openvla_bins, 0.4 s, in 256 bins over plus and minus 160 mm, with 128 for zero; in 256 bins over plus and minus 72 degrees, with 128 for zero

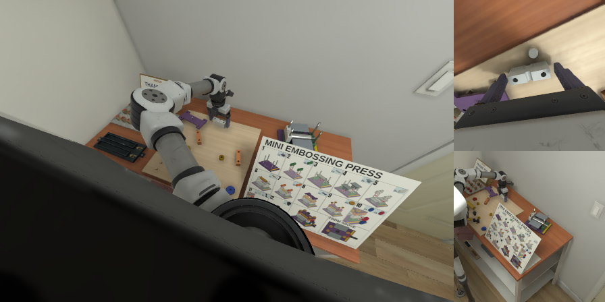R -41 -159 834, 0 56 83, 85 43 -29, 96. Base. Head 22 56. Camera 641, 0 -56 -83

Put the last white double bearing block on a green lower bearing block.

129 128 128 128 128 128 148 128 128 128 128 128
